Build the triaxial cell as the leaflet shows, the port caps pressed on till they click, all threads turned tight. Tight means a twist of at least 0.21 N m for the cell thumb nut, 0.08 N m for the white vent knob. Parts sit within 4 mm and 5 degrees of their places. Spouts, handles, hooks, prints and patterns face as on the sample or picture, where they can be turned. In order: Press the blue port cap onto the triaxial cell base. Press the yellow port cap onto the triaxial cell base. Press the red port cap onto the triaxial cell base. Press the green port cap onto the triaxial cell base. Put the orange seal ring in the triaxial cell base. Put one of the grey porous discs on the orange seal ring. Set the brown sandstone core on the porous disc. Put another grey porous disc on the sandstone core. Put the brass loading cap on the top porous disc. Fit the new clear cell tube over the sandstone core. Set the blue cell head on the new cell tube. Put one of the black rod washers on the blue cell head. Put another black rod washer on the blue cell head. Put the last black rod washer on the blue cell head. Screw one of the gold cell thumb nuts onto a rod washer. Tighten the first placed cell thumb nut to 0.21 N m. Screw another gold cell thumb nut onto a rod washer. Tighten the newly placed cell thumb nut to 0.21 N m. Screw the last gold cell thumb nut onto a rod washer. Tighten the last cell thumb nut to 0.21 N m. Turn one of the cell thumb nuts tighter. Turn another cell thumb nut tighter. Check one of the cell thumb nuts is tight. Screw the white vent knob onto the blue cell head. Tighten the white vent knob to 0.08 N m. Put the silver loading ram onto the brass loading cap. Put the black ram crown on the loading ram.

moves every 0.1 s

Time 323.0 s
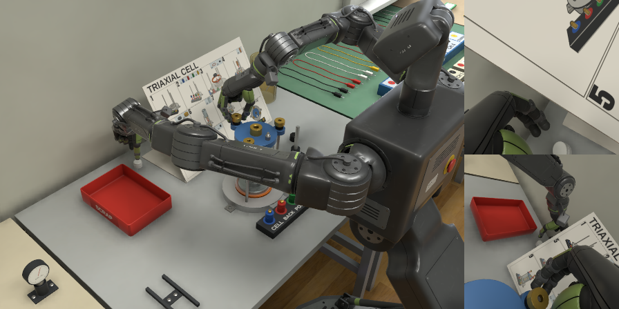C538 R501682524497600499400498509018t510529624i524563625m507563625r490540561l479540555e583641577 L427723541498600500533501406035t515478625i524428625m506429625r490460566l478461560e481660462

R502498501501505500500l500500498
R502498500500505500500t513536484r500501497l500501498
R502498500500505501500
R502499500500498500500
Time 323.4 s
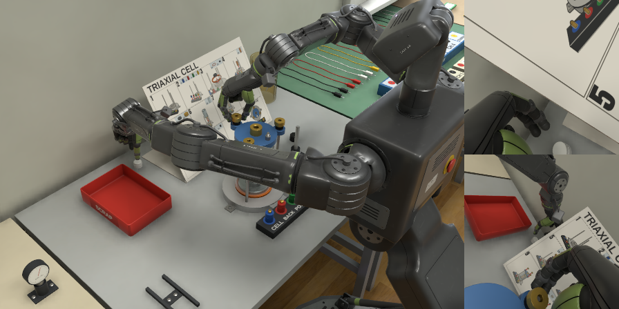C538 R501682524497600500401497516018t510530624i524563625m508563625r490540557l479541552e583640576 L427723541498600500533501406035t515478625i524428625m506429625r490460566l478461560e481660462

Rt515536484i497483494r499501499l500501499
hold
hold
Rt515536483m497481491r500502499
R502499500500503500500
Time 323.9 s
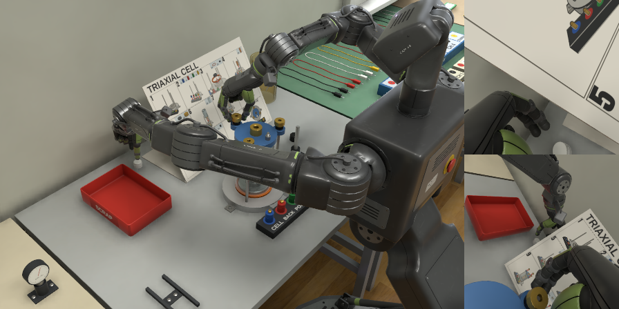C538 R502682525498600500401498512019t511529624i524563625m508564625r490542556l478542551e583641577 L427723541498600500533501406035t515478625i524428625m506429625r490460566l478461560e481660461

R502499500500506501500
R501499500501509501500
R501499501501510500500
R501499501500510500500
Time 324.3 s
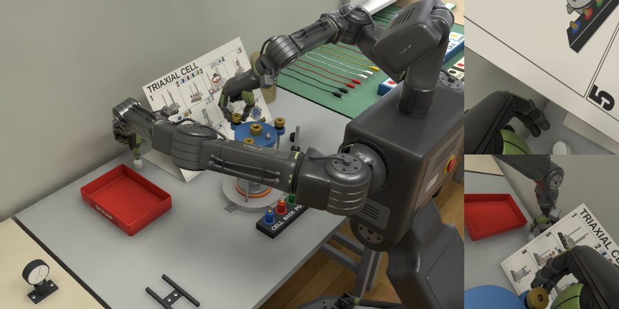C538 R502682524497600500403497522019t514530624i524563625m507563625r490543556l478542551e582640575 L427723541498600500533501406035t515478625i524428625m506429625r490460566l478461560e481660461

R501499500500510501500
R501499500500499500500
hold
Rt514536483i497482493
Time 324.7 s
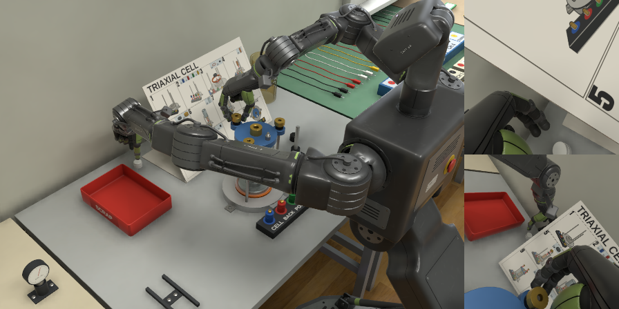C538 R502682524497600500403497524018t514530624i524563625m507563625r490543556l478542551e581640575 L427723541498600500533501406035t515478625i524428625m506429625r490460566l478461560e481660462

hold
hold
Rt511532487i496484494m499485493 L501504499
R501498499t505514496i498493498m499494497 L501510498
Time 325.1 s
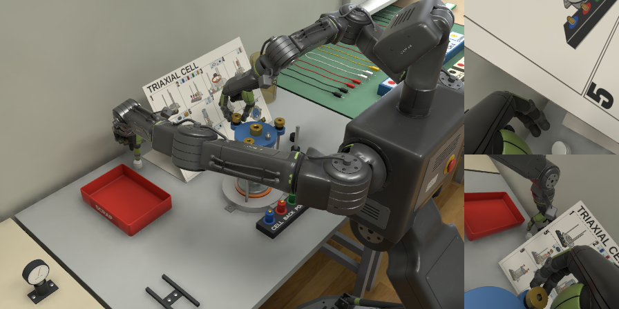C538 R502682525497600500403497524018t514529624i525563625m507563625r490543556l478542551e581640575 L427725541498600500533501406035t515478625i524428625m506429625r490460566l478461560e481661462

R501497499t500499500i500501500m500501500 L502517498501500500500
Rt500497500i500503500m500503500 L501520499
R501497500t501496500i500505500m501504500 L501517499501500500500
R502495500t501491500i500510500m500510500r500499504l500499501 L502510500
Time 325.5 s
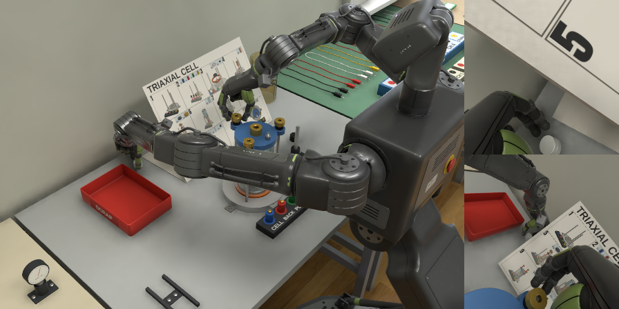C538 R502682525497600500403497524027t514525624i526567625m507567625r490543556l478542551e581639575 L426733541498600501533501405035t515478625i524428625m506429625r490460566l478461560e482667463

R502490500t501491500i499507500l501498505 L502504499
R504485501t501495500m500505500r500498507l500499504
R514483508500501500500t501500500m500501500l500499503
R525486515500502500500i499500500r500501503l500500502
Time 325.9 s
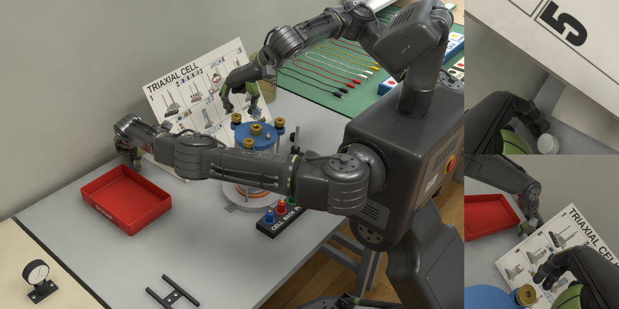C538 R505676527497600500403497525039t515519624i525573625m507574626r490541563l478540556e584637576 L426734541498600501533502406035t515478625i524428625m506429625r490460566l478461560e482668463

R534500521499503500500r500500502
R539514524499503500500r500500502l501500502e536510523
R540522525499503500500r500499502e539512522
R540522524500503499500l500500502
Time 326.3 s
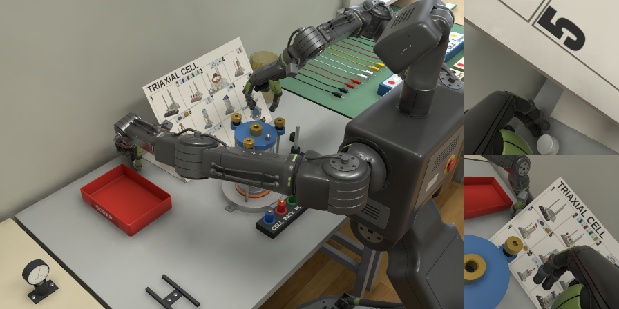C538 R521682538497600499405497530038t515520624i524573625m507574626r490541565l479540558e599640585 L427734541498600501533502405035t515478625i524428625m506429625r490460566l478461560e482668463

R540522524500503499500
R540522524499503500500
R540522524499503500500
R539523523500503499500l501499501
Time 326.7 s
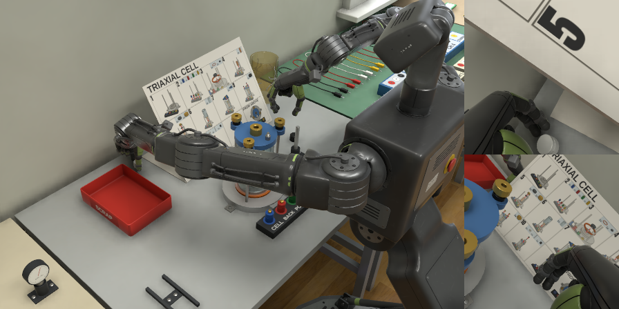C538 R538692549497600499406497535038t515520624i524573625m507574626r490541566l478540559e619648592 L427734541498600501533502405035t515478625i524428625m506429625r490460566l478461560e482668463

R533527520500502499500
R525529515500502499500
R515525508
R505518502500500500500
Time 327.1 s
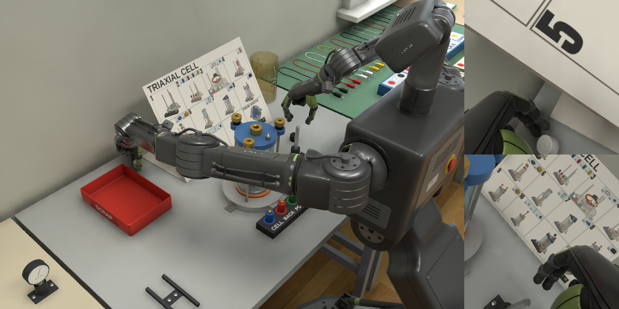C538 R547704555498600499407498537038t515520624i524573625m507574626r490541566l479539560e634656593 L427733541498600501533502405035t515478625i524428625m506429625r490460566l478461560e482668463

R500509499
R500502499
Re500496500
hold
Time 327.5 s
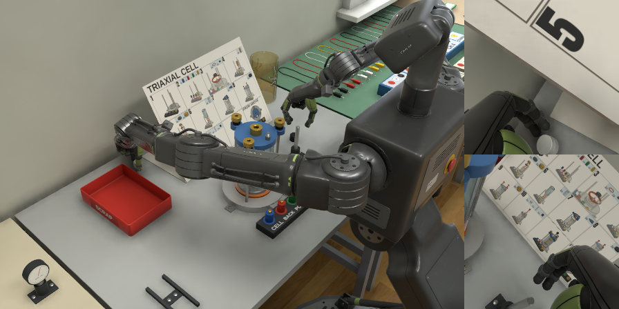C538 R547706555497600499407498537038t515520624i524573625m507574626r490541566l479539560e634657593 L427734541498600501533502405035t515478625i524428625m506429625r490460566l478461560e482668463

hold
hold
hold
R499499499
R499499498 L500499499
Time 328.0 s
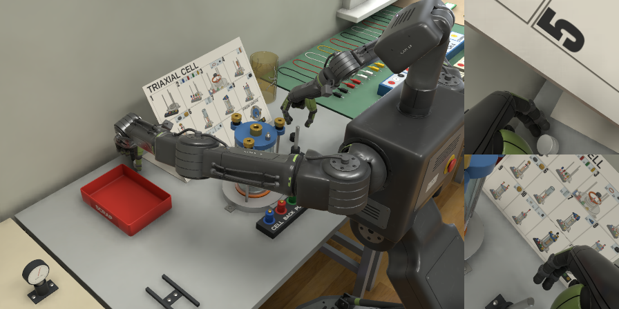C538 R547706555498600499407498537038t515520624i524573625m507574626r490541566l479539560e634656593 L427734541498600501533502405035t515478625i524428625m506429625r490460566l478461560e482668463

hold
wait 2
Rt500505500i500495500m500494500 Lt500494500i500504501m500504501
hold
Rt500505500i500495500m500494500 Lt500494500i500505500m500505500
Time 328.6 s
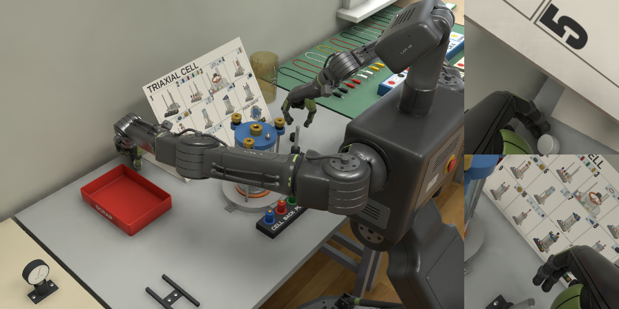C538 R547706555498600499407498537031t515523624i524570625m507569626r490541566l479539560e633656593 L426734541498600501533502405029t515474625i524431626m506431626r490460566l478461560e482668463

Rt500504500i500495500m500495500 Lt500495500i500507500m500506500
Rt500504500m500497500 Lt500495500i500507500m500506500
Rt500502499i500498499m500498499 Lt500495500i500506500m500505500
Rt500507498i499496499m500496498r500500498l500501498 Lt500500499i500501499m500506499
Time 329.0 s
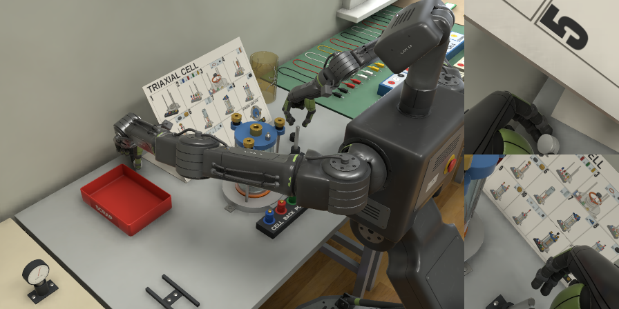C538 R547706555498600499407498537022t516528624i524565625m506565625r490541566l479539560e633656593 L426734541498600501533502406020t515471625i524436626m506437626r490460566l478461560e482668463

Rt500501500i500499500m500499500r500500501l500501500 Lt500495499i500504499m500502499
Rt500505500i500497500m500498500r500500499l500500499 Lt501490497i499506498m500503498r500500498l501500498
Rt500507498i500496499m500497499r500500497l500500497 Lt501486496i499507498m500503498r500500497
Rt500498500i500502500m500502500r500500501l500500501 Lt501489497i499505498l501500497
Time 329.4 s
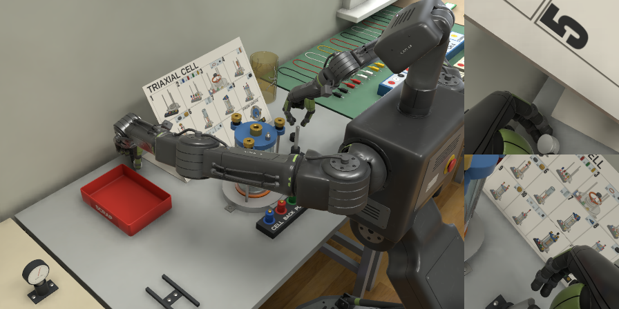C538 R546706555498600499407498537013t516533623i524562625m506562624r490540564l479539558e633656593 L426734541498600501533502405018t515470624i524437626m506438625r490460565l479461558e482668463

R500500499t499496501i500503501m500503501 Li499506499r500500497l501500497
Rr500500502l500500502 Lr500500497
Rr500500501 Lr500500497l500500498
Li499507498r500500497l500500498
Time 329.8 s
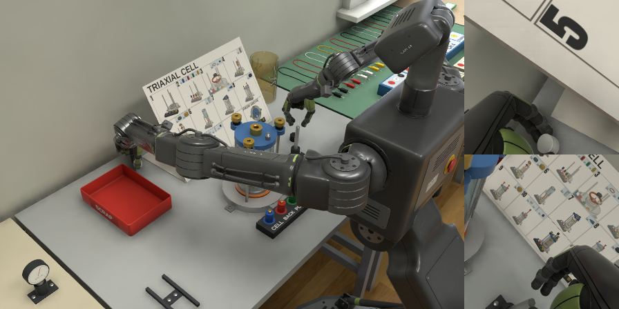C538 R546706555498600499407498537020t515529624i524565626m507565625r490540566l478539560e633657593 L426734541498600501533502405018t515470624i524437626m506438625r491460561l479461555e482668463

Ll500500498
Lr500499497l500499498
Lt502489497m500504498l500499498
hold
Lr499499498l500499499
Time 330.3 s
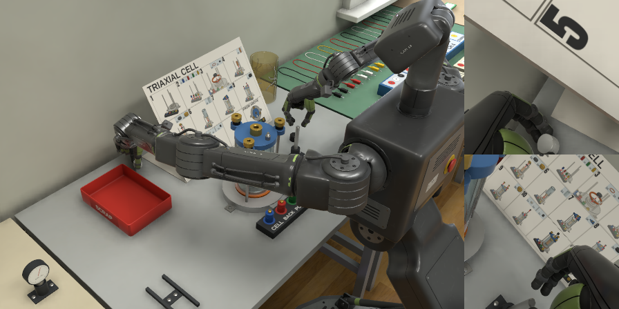C538 R546706555498600499407498537020t515529624i524565626m507565625r490540566l478539559e633657593 L426734541498600501533502405018t515470624i524437626m507438625r491459558l479460552e482668463

L501498499i498507498l500499499
L501496499t502488497r499499499
L501491499m499505499r500498499l500499499
L501484498
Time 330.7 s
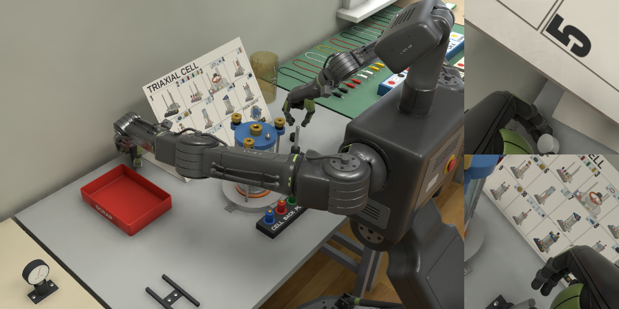C538 R546706555498600499407498537020t515529624i524565626m507565625r490540566l478539559e633657593 L426732541498600501533501405018t515470624i524437626m506438625r490458556l478459551e482667463

L501472498i499508498
L501459499i499508497
L501450500e499471497
L501446500e501469499
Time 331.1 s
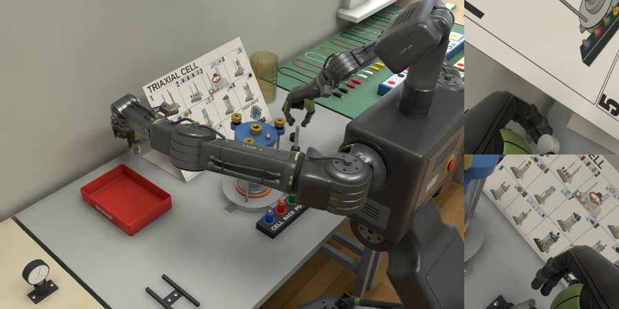C538 R546706555498600499407498537020t515529624i524565626m507565625r490540566l478539559e633657593 L426716541498600501533502406017t515470624i524437626m506439625r490457556l478458551e480657460

L502445499e502471501
L501445499
L501445499
L502444499
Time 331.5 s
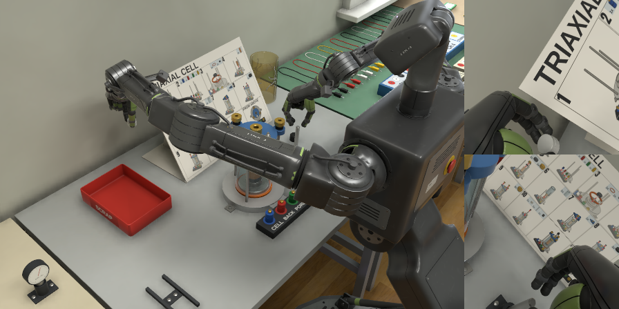C538 R546706555498600499407498537020t515529624i524565626m507565625r490540566l478539559e633657593 L427693541498600502533502406017t515470624i524437626m506439625r490457556l478458551e482645460

L504445498500497500500
L507446496500494500500e507471500
L513447492499489500500e508464489
R501499499 L519450488499482500500e509460479
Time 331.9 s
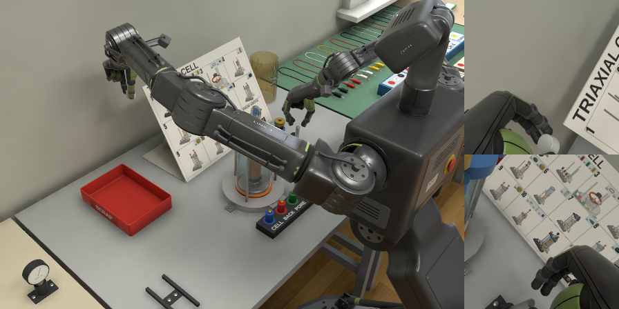C538 R546706555498600499407498537020t515529624i524565626m507565625r490540566l478539559e633656593 L430669540499600501541502409017t515470624i524437626m506439625r490457556l478458551e485632458

L525455484499476500500
L530460481500472500500
L535467481500469500500t500487497e516466478
L540474481500468500500e515474484
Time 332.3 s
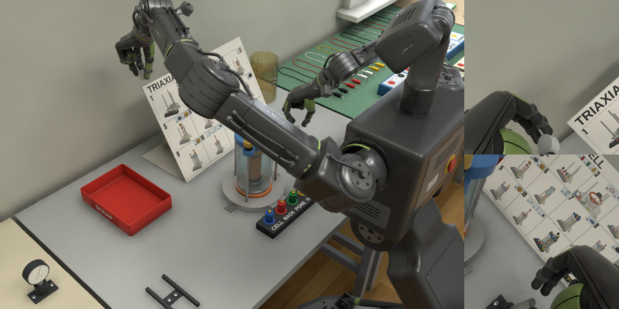C538 R546706555498600499407498537020t515529624i524565626m507565625r490540566l478539559e633656593 L443652532499600501574501432017t515470624i524437626m506439625r490457556l478458551e491614446

L544481483500468500500e515478490
L546486483500467500500e519477497
L549490484500467500500
L551494484499468500500
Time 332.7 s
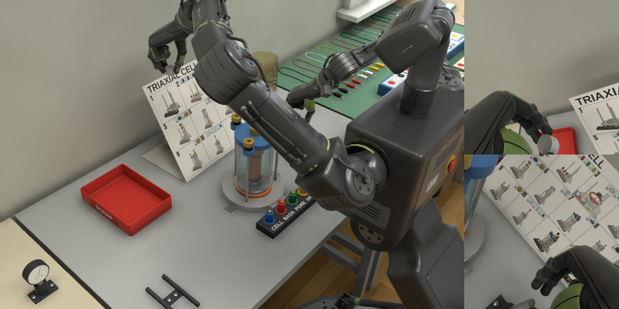C538 R546706555498600499407498537020t515529624i524565626m507565625r490540566l478539559e633657593 L463646525499600502597501475017t514470625i524438626m506439626r490457556l478458551e499604443

L552497484499468500500e520484513
L552498484500468499500
L553500484500468499500
L553500484499468499500
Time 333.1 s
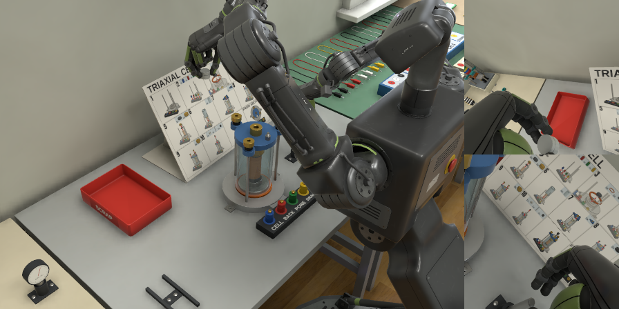C538 R546706555498600499407498537020t515529624i524565626m507565625r490540566l478539559e633656593 L486645519499600502597501523017t514470625i524438626m506439626r490457556l478458551e509597448

L554500484499468499500t502487496e528487519
L554500484499468499500e529488517
L553504484500469499500e527491516
L551512485500470498500e524494515
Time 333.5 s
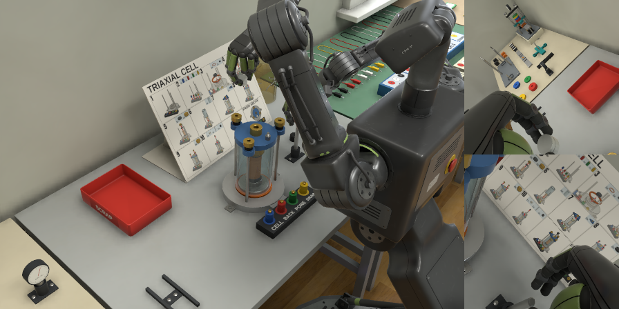C538 R547706555498600499407498537020t515529624i524565626m507565625r490540566l478539559e633657593 L509646512498600501576501565017t515470624i524438626m506439626r490457556l478458551e521591454

L543524487499474498500
L531538490499481498500
L519547494500489498500
L509550497
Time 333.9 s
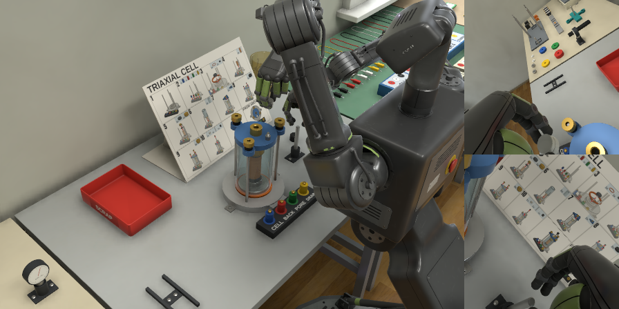C538 R547706555497600499407498537020t515529624i524565626m507565625r490540566l478539559e633657593 L522661509499600501553500585017t515470624i524438626m506439626r490457556l478458551e526591460

L503543499
L501529499
L501515499
L501506498
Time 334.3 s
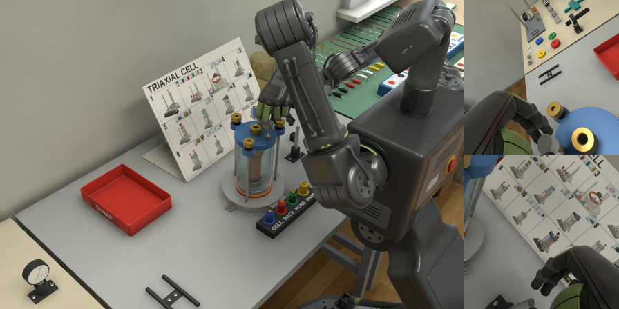C538 R546706555498600499407498537020t515529624i524565626m507565625r490540566l478539559e633657593 L523675509500600500553500585017t515470624i524438626m506439626r490457556l478458551e523595466

hold
hold
hold
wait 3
L499499499
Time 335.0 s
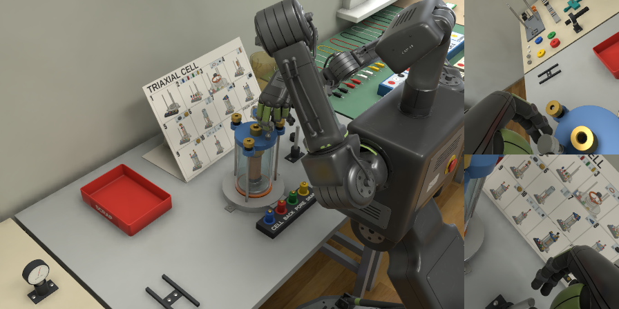C538 R546706555497600499407498537020t515529624i524565626m507565625r490540566l478539559e633657593 L523676509500600500553500585017t515470624i524438626m506439626r490457556l478458551e523595466

Lt503487497m501505498
hold
hold
R500507498 L501499498501499500500
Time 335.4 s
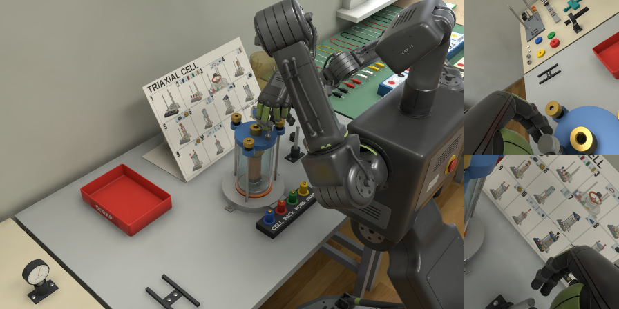C538 R546706555498600499407498537020t515529624i524565626m507565625r490540566l478539559e633657593 L523676509500600500553500585017t516470625i524437626m507439626r490457556l478458551e523595466

R501514498 L501500499502498499500
R501515498 L500504499e501500501
R500513498 L500508499
R500507499 L500509498
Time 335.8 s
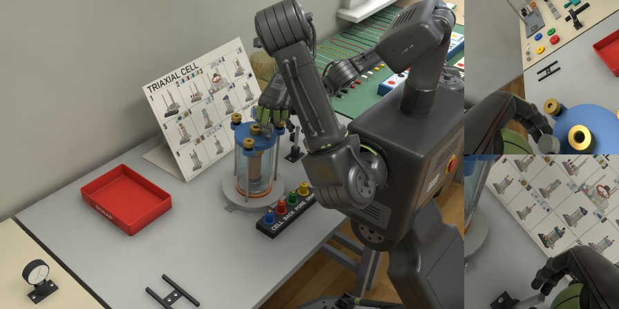C538 R547712555498600499407498537020t515529624i524565626m507565625r490540566l478539559e633660593 L523678509501600502551498586017t516470625i524437626m507439625r490457556l478458551e523595466

R500502499 L500508498
hold
L500501499
hold
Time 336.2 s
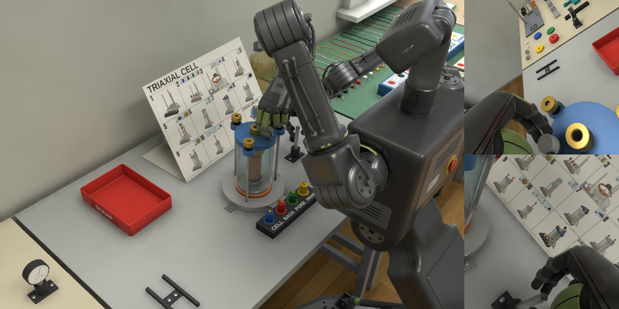C538 R547713555498600499407498537020t515529624i524565626m507565625r490540566l478539559e633661593 L523680509501600502551498586017t516470625i524437626m507439625r490457556l478458551e523596467

hold
L500501499500506500500t501485495i498509497m499506497
L500501499500513500500t502480493i498512497m499508496
L500501499500522499500t502479492
